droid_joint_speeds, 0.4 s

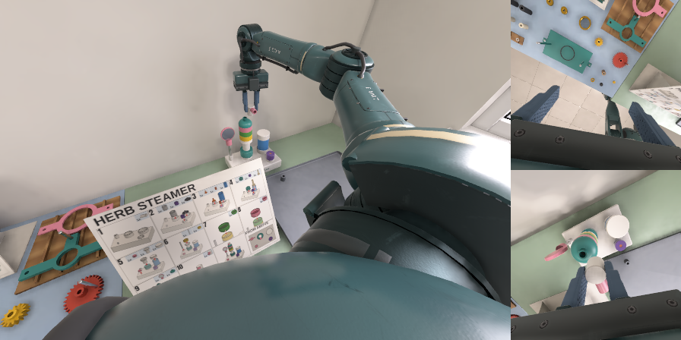R joints 100 53 -94 57 -87 96 -149, 549 -461 296, 0 1 -100, -45 -89 -1, 28. L joints -25 130 37 88 125 -95 21, 438 367 447, 0 0 -100, 0 -100 0, 110. Torso joints 460. Base. Head -43 46. Camera 88 -55 589, 51 -48 -72, -68 -73 0

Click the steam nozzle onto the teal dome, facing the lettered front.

[-0.03, -0.22, 0.01, -0.29, -0.01, -0.02, -0.14, 0.82, 0.00, 0.00, 0.00, 0.00, 0.00, 0.00, 0.00, 0.00, 0.000, 0.000, 0.000, 0.000, 0.00, 0.00]
